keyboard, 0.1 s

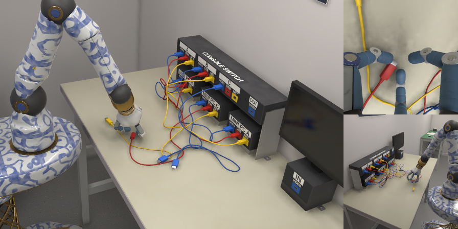R -75 891 1291, 18 87 46, 96 -25 9, 29, tips 0 -22 133, 20 11 133, -19 11 133. Base. Camera 909, 4 53 84, 100 -7 0

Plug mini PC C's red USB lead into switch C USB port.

> a1 f4 w2
